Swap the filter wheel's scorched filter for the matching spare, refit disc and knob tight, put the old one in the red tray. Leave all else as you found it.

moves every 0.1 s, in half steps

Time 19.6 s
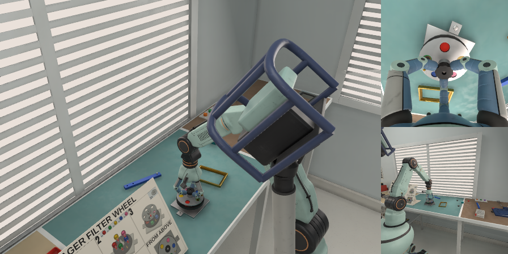C532 R506741504500600500423500563028t500477632i518509632m481510632e558626460

R500498502500378502500
R500498502500380500500
R500498502500378500500
R500498502498380500500
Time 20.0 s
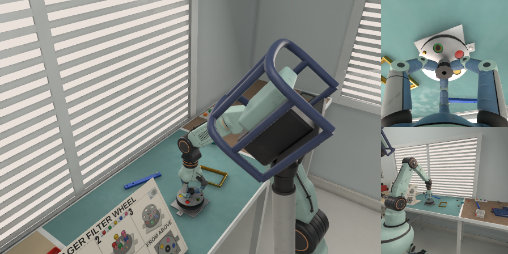C532 R506741504500600500401500490028t500477632i519509632m481510632e559626460

R500498502498380500500
R498498502500382502500
R498496502500382502500
R498496502500380500500
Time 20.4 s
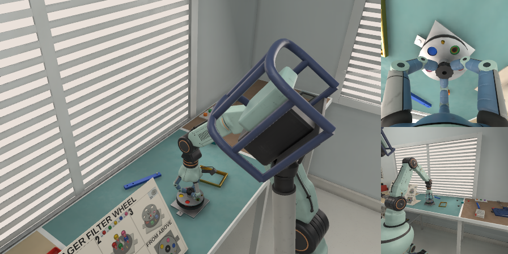C532 R506741504500600500455500411028t500478631i519510633m481510632e559626460

R498496502500380500500
R498496502500380502500
R498496502500380502500
R498496502500388500500i491495494m509498495
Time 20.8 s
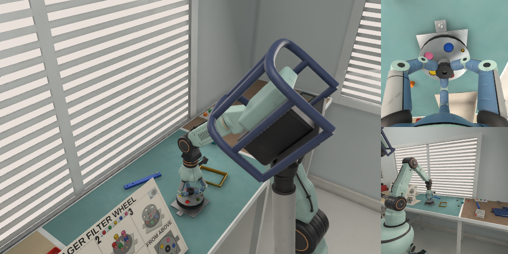C532 R506740505500600500541500409028t500478631i519510633m481510632e559626460

R498496500500428500500
R498496500500474500500
Rm508497495
hold
R500500500500500500500
Rt500504498
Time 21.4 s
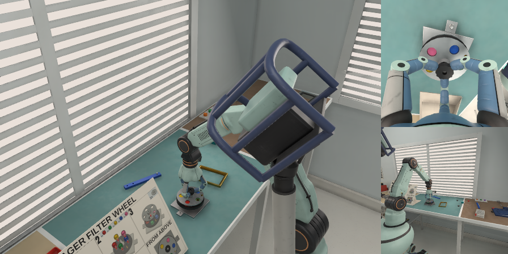C532 R506741505500600500560500420027t500478631i519509632m481511632e558626460

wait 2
R498496500i492496495m507497496
R498496500500502500500t500501499i497498498m503499498
Rt500499500i501500500m499500500
R500498500500510500500t500497500i502501500m498501500
R500500500500552500500t500496500i503502500m497502500
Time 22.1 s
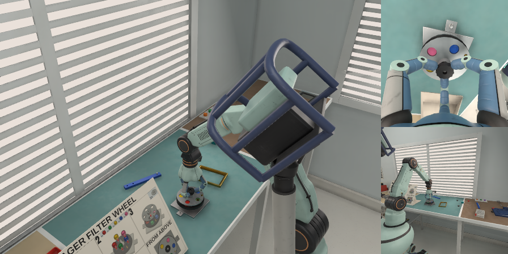C532 R506740505500600500557500418031t500477632i521510633m480512633e558626460

R500502500500594500500
R500502500500616500500m498501500
R500500500500620498500
R500500500500618498500i501501500
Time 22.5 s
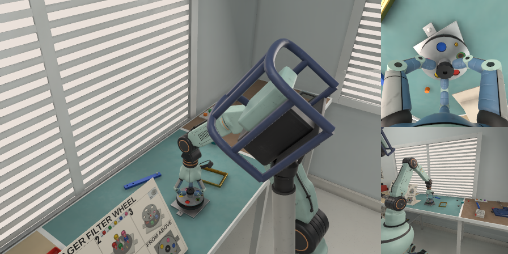C532 R506740505500600500483500402036t500473632i523512633m477513632e559626460

R500500500500622498500t500500501
R500500500500620500500i500501500
R500500500502620500500t500500501i500501500
R500500500500622498500
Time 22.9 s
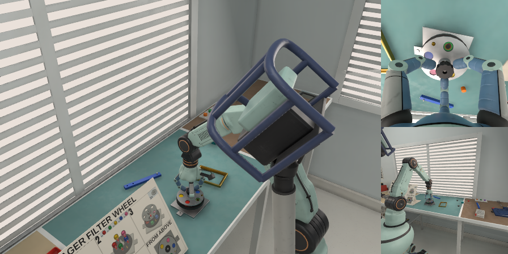C532 R506740505500600500412500453037t500473632i524513633m477513633e559626460

R500500500500620498500
R500500500500620500500
R500500500500618500500
R500500500500620500500
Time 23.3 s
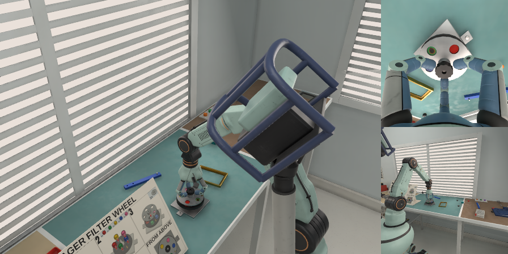C532 R506740505500600500408500539037t500473633i524513633m477513633e559626460

R500500500500620498500
R500500500500618498500
R500500500500620500500
R500500500502620500500
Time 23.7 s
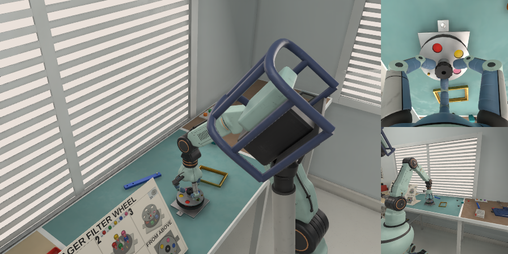C532 R506740505500600500473500596037t500473633i524513633m477513633e559626460

R500500500502622498500
R500500500500618500500
R500500500500620500500
R500500500500622500500
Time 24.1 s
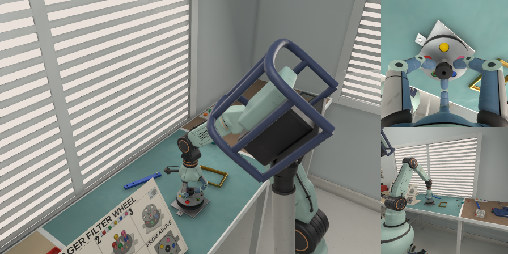C532 R506740505500600500549500587037t500473633i524513633m477513633e559626460

R500500500500618498500
R500500500500620498500
R500500500502620500500t500505500i495498500m504498500
R500500500502622500500
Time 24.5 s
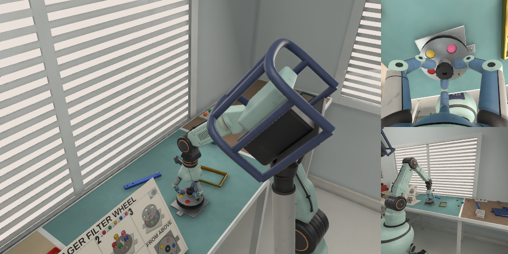C532 R506741505500600500600500504036t500474633i523513633m478513633e559626460

R500500500500610498500t500505500i495497500m504498500
R500500500500570498500t500503500i495497500m500499500
R500500500500518500500t500498500i498500499m501499500
R498500500500454500500t500500498i495498496m504496497
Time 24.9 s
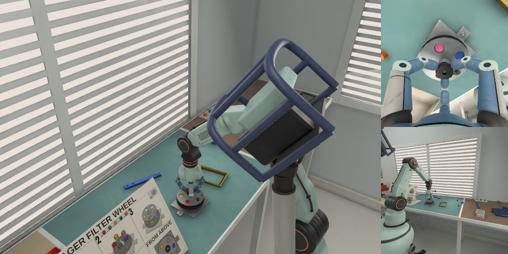C532 R506740505500600500589500455030t500478633i520511634m480513633e559626460

R498500500500404500500t500504497i492496494m508494495
R498500500500384502500i491494494m509495494
R500500500500380502500t500505498i491494495m510496495
R500498500500380500500
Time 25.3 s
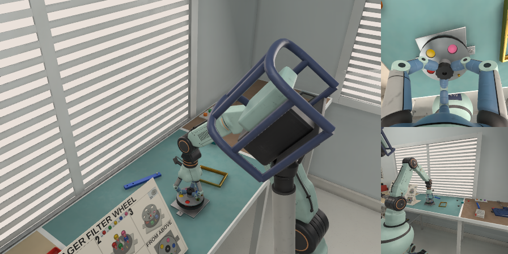C532 R506741505500600500595500532028t500478632i518511632m480510632e559626460

R500498500500380500500
R500498500498380500500t500505497
R500498500498382500500
R500500500500382502500
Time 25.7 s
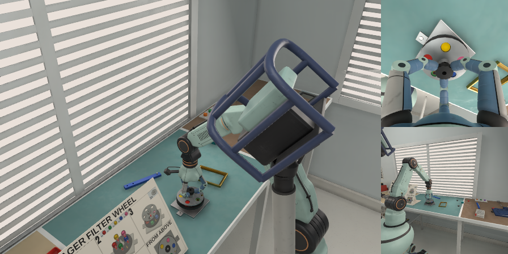C532 R506740505500600500534500594027t500478632i518511632m480510632e558626460

R500498500500380502500
R500498502500380500500
R500500502498380500500
R500498502498380500500
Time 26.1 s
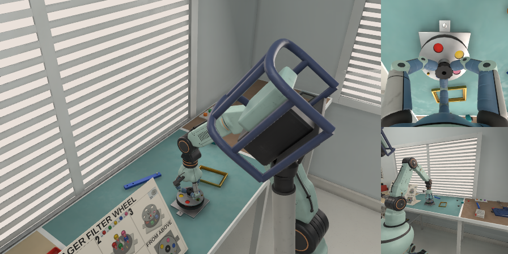C532 R506740504500600500458500591027t500478632i518510632m481510632e559626460

R500498502500380500500
R500500502500378502500
R500498502498378502500
R500498502500380500500
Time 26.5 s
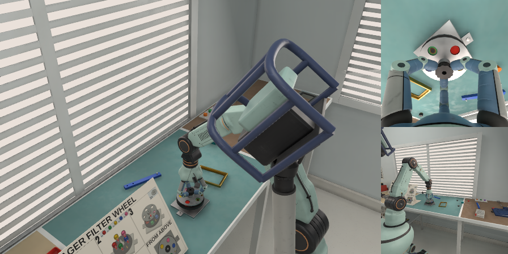C532 R506740504500600500401500513027t500478632i519510632m481510632e559626460

R500500502500380500500
R500498502500380500500
R500498502500380500500
R498496502500380502500
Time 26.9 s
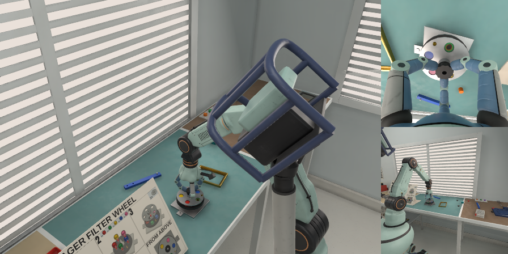C532 R506740504500600500421500438027t500478632i519510633m481510632e559626460

R498496502498382502500
R498496502500380500500
R498496502500378500500
R498496502500380502500
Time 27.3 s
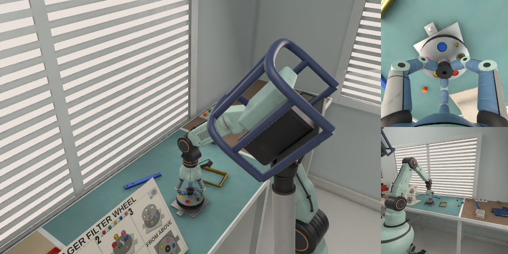C532 R506740505500600500499500400027t500478632i519510633m481510632e559626460

R498496502500388502500
R498496500500430500500
R498496500500474500500
hold
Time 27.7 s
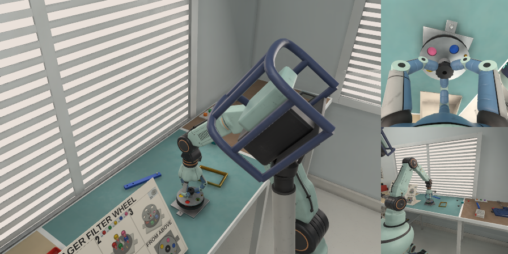C532 R506740505500600500560500420027t500478632i519510633m481510633e559626460

hold
Rt500503498i492497495m507497496
Rt500501500i497499499m502499499
R498498500500502500500t500499500i501500500m499500500
R498498500500512500500t500497500i503501500m497501500
R500500500500552500500t500495499i503502499m496502499
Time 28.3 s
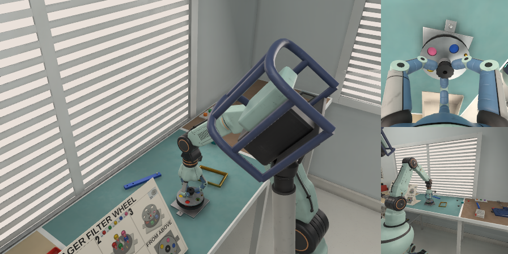C532 R506740505500600500557500418031t500477632i521511634m479511633e559626460

R500502500500596500500
R500502500500616498500t500498500
R500502500500620498500i501501500m499501500
R500500500500620498500
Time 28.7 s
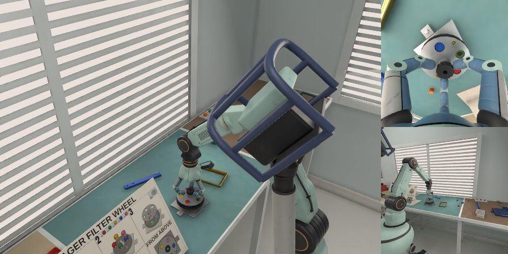C532 R506740505500600500483500402038t500473632i523513633m476513632e559626460

R500500500500622500500
R500500500502622500500
R500500500500620498500t500500501
R500500500500618498500
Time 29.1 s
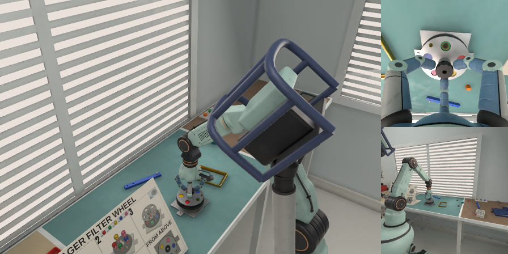C532 R506740505500600500407500464038t500473632i523513633m476513632e559626460

R500500500500618500500
R500500500500620500500
R500500500500620500500
R500500500500618498500
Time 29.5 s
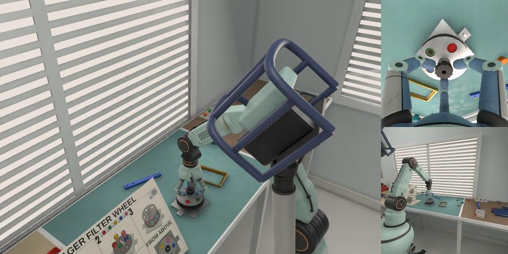C532 R506740505500600500413500549038t500473633i523513633m476513632e559626460

R500500500500620498500
R500500500500622500500
R500500500500620500500
R500500500500620500500
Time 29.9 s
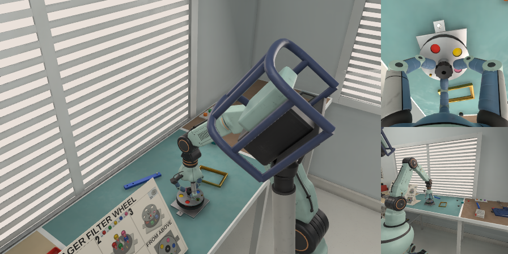C532 R506740505500600500484500599038t500473633i523513633m476513632e559626460

R500500500502620498500
R500500500502620498500
R500500500500620500500
R500500500500620500500
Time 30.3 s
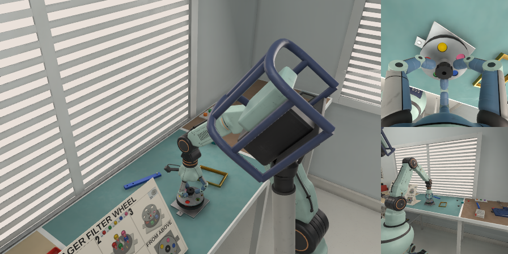C532 R506740505500600500567500574038t500473633i523513633m476513632e559626460

R500500500500622498500
R500500500500622498500
R500500500502620500500t500505500i496497500m504498500
R500500500502620500500
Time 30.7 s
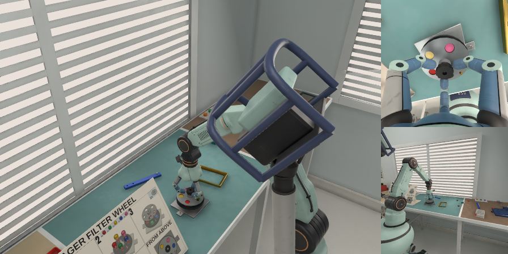C532 R506740505500600500600500493034t500475633i522512633m478512632e559626460

R500500498500614500500t500505500i496497500m504498500
R500500500500570498500t500503500i495498500m504498500
R500500500500518498500t500503500i499501500m499500500
R500500500500454500500t500500499i496499498m503498499
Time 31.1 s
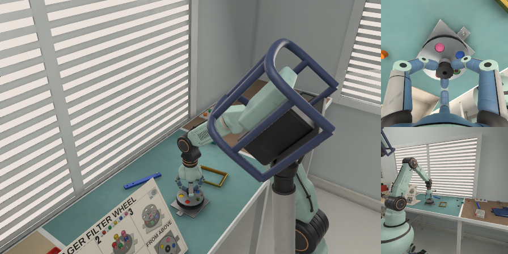C532 R506740505500600500591500459030t500479633i521511634m479512633e559626460

R500500500500404502500t500502497i493497495m506496496
R500500500500382502500t500504496i490494494m510495494
R500500500500380500500
R500498500500378500500t500505497i493495496
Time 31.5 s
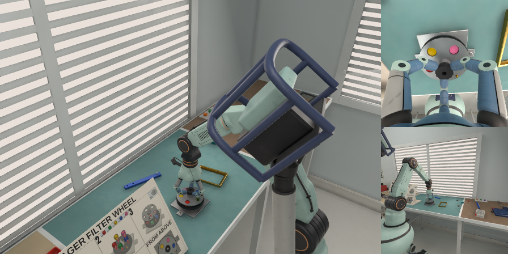C532 R506740505500600500595500532027t500478632i518510632m480510632e559626460

R500498500500380502500
R500498500498378502500
R500498500498380500500
R500498500500380500500
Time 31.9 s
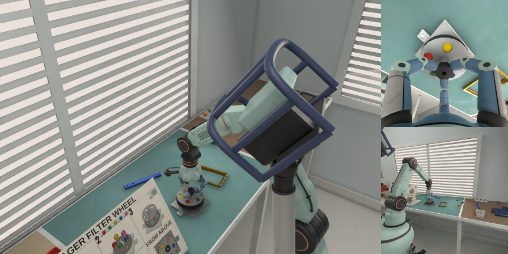C532 R506740505500600500535500594027t500478632i519509632m480510632e559626460

R500498500500378502500
R500498500500378502500
R500498502500380500500
R500498502500382500500
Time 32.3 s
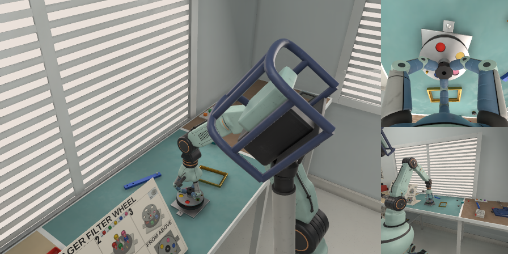C532 R506740504500600501448499585027t500478632i519509632m481510632e559625459

R500498502498380500500
R500498502498378500500
R500498502500380500500
R500498502500382502500
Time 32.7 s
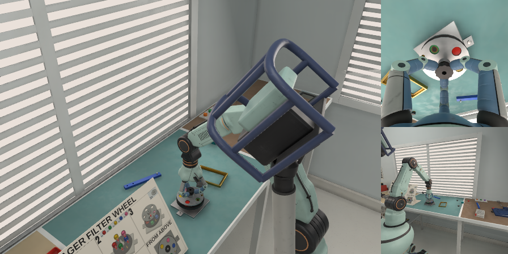C532 R506740504500600500400500502027t500478632i519509632m481510632e559626459

R500498502500380502500
R500498502500380500500
R498496502500378500500
R498496502498380500500
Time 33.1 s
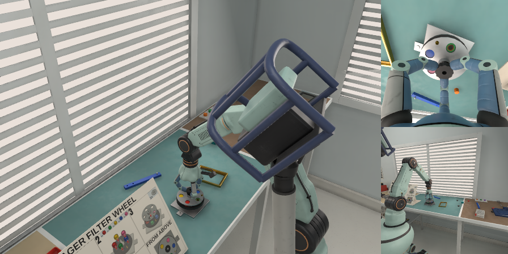C532 R506740504500600500436500423027t500478632i519509632m481510632e559625459

R498496502500380500500
R498496502500380502500
R498494502500378502500
R498494502500378502500
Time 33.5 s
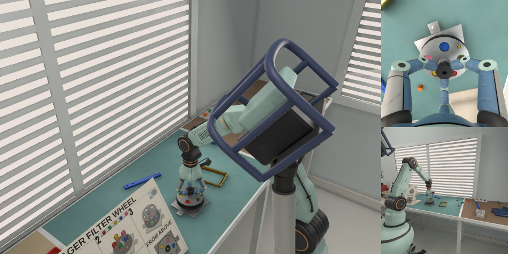C532 R506740505500600500520500402027t500478632i519509633m481511632e559626460

R498496500500388500500
R498496500500428500500
hold
hold
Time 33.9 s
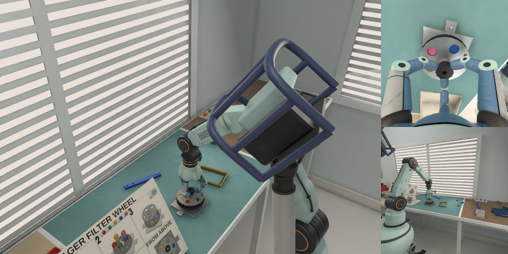C532 R506740505500600500559500420027t500478632i519509633m481511632e559626460

R498496500500500500500
hold
hold
R500500500500500500500
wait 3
R498496500t500504498i493496496m507496496
R498496500500502500500t500502499i497498498m503498498
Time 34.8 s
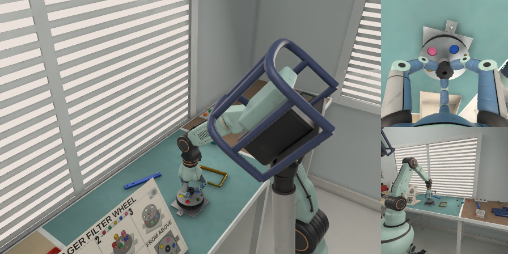C532 R506740505501600500560499420028t500478632i519509633m481511632e559626460

Rt500499500i501500500m499500500
R498498500500510500500t500497500i502501500m498501500
R500500500500548500500t500496500i503502500m496502500
R500502500500588500500
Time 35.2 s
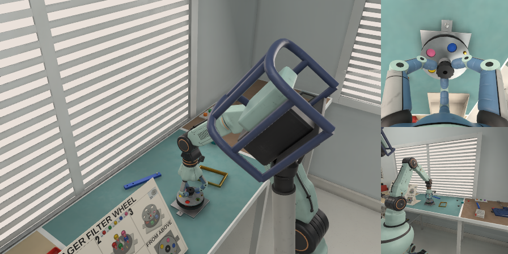C532 R506740505500600500538500408034t500475632i523511633m478512632e559626460

R500502500500608500500m498501500
R500500500500612498500i501501500
R500500500500612498500t500499500i501501500
R500500500502612498500i500502500
